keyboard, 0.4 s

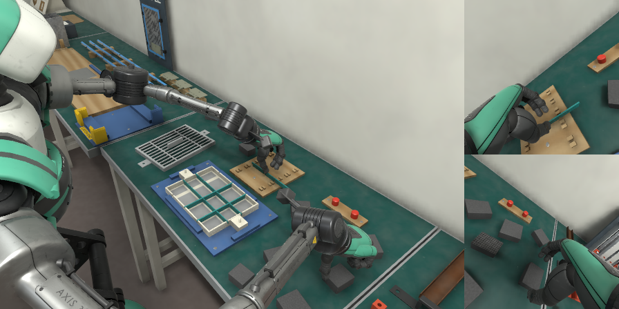R 210 618 476, 1 100 1, 85 -2 53, 63, tips 15 8 124, 24 86 125, 6 85 125, -10 40 67, -22 39 59. L 96 619 811, 6 100 3, -80 6 -59, 15, tips 15 -32 124, 24 -61 125, 7 -62 125, -10 -40 66, -22 -39 59. Base. Camera 670, -1 58 82, 100 2 0

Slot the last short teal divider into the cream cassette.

R> x1 L> a1 f13 w1 i1 q1
